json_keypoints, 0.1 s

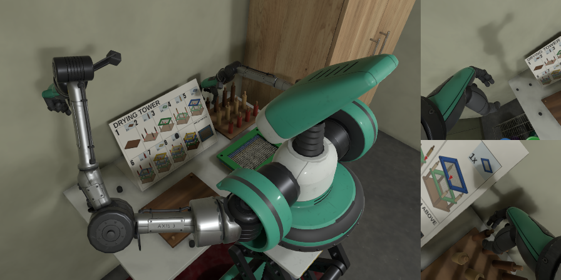R 671 -293 112, 1 1 -100, 93 37 1, 36, tips 15 21 124, 24 72 125, 6 72 125, -10 40 67, -22 39 59. L 471 364 548, 0 1 -100, -100 0 0, 48, tips 15 -16 124, 24 -78 125, 7 -78 125, -10 -40 66, -22 -39 60. Base. Camera -228 598 1139, 49 -50 -71, -70 -71 2
{"right": {"points": [670.0, -294.6, 231.8, 645.3, -303.8, 111.4, 697.3, -283.0, 112.2], "thumb": [15.1, 20.9, 124.4], "index": [23.6, 71.8, 125.4], "middle": [6.0, 72.0, 125.4], "ring": [-9.7, 40.2, 66.5], "little": [-21.7, 39.2, 59.4]}, "left": {"points": [470.8, 363.3, 667.9, 437.1, 364.1, 547.9, 504.6, 364.2, 547.9], "thumb": [15.1, -15.7, 124.4], "index": [23.7, -78.1, 125.1], "middle": [6.6, -78.4, 125.3], "ring": [-10.0, -40.1, 66.2], "little": [-21.5, -39.2, 59.8]}, "base": [0.0, 0.0, 0.000]}

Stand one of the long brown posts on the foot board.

{"right": {"points": [669.9, -294.5, 201.5, 645.4, -303.8, 81.1, 697.2, -283.0, 81.9], "thumb": [15.2, 20.9, 124.4], "index": [23.6, 71.4, 124.9], "middle": [6.0, 71.4, 124.9], "ring": [-9.8, 40.1, 66.2], "little": [-21.4, 38.9, 60.0]}, "left": {"points": [471.2, 363.7, 667.8, 437.1, 364.5, 547.9, 505.0, 364.6, 547.8], "thumb": [15.2, -15.5, 124.4], "index": [23.7, -78.5, 125.2], "middle": [6.8, -78.2, 125.4], "ring": [-10.0, -40.2, 65.8], "little": [-21.3, -39.3, 59.7]}, "base": [0.1, -0.1, 0.000]}
